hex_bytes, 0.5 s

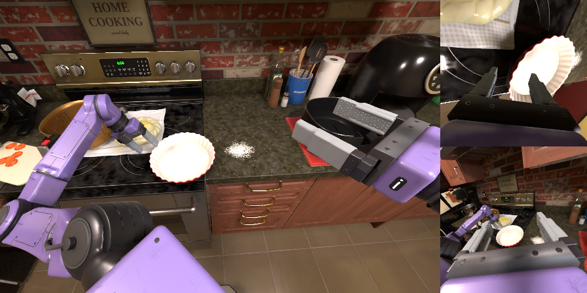R 156 162 212, -57 7 82, 82 1 57, 94. L -286 503 486, 41 91 8, 90 -42 8, 68. Camera 587, 0 72 69, 100 0 0

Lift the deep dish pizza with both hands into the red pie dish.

8007FF801801800800000B66837814BDE9E4788482
